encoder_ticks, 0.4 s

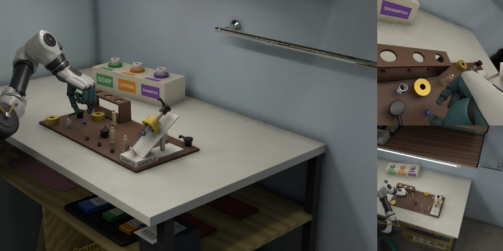R joints -2 35 127 -1 -110 75, 357 -427 856, 0 0 -100, 36 -93 0, 10, tips 15 29 124, 15 64 125, 7 44 74, -10 40 66, -22 39 59. Torso joints 298. Base. Camera -1131 -1425 1469, 86 38 -35, 40 -91 0
2028,2446,3493,2032,801,2904,10,15,29,124,15,64,125,7,44,74,-10,40,66,-22,39,59,298,0,0,2048

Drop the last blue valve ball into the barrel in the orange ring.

2011,2448,3486,2032,820,2915,10,15,30,124,15,64,125,7,44,75,-10,41,66,-21,39,58,298,0,0,2048
